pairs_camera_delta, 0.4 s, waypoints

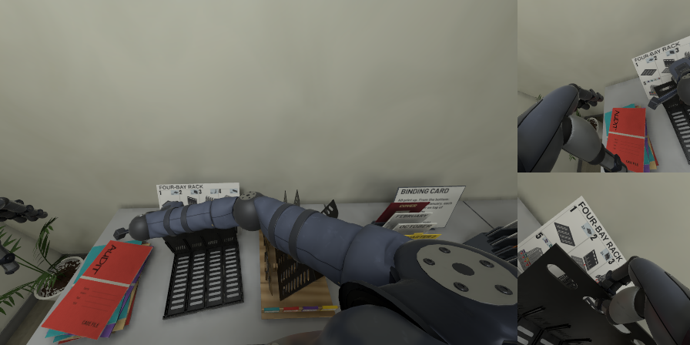R -318 190 696, 19 58 79, -23 -75 61, 0, tips 15 42 123, 23 53 125, 6 53 125, -10 43 56, -22 42 51. L -461 129 340, 0 73 68, 43 62 -66, 96, tips 15 12 123, 21 -106 124, 4 -106 125, -12 -107 122, -28 -104 102. Base. Head -26 43. Camera 1655, 0 -73 -68

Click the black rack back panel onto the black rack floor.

R: position x=-2 y=-1 z=+3 rotation rx=-0.5 ry=+0.4 rz=-0.4 thumb thumb_x=+7 thumb_y=+39 thumb_z=-26 index index_x=-5 index_y=-21 index_z=-11 middle middle_x=-2 middle_y=-22 middle_z=-14 ring ring_x=+0 ring_y=+0 ring_z=+0 little little_x=+0 little_y=+0 little_z=+0 | L: position x=-4 y=-2 z=+4 rotation rx=-0.2 ry=+0.1 rz=-0.1 | base forward=+0 left=+0 turn_left=+0.1
